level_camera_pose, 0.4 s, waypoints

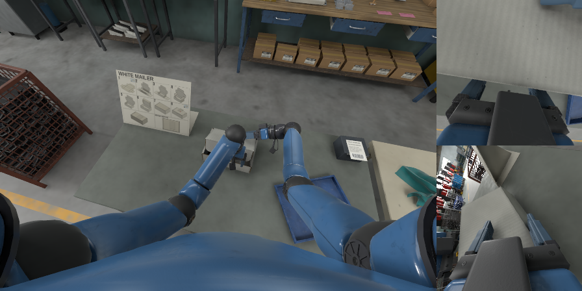R 139 737 520, -86 47 21, 49 63 61, 76. L 65 745 378, 1 100 3, 96 0 -29, 88. Base. Head 0 58. Camera 841, 0 85 53, 100 0 0
R535684380414547521549563561076 L516686344501600503596500471088 B500500500 E500500

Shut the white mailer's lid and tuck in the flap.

R535687379414546520548563561086 L516687345500600500596500472043
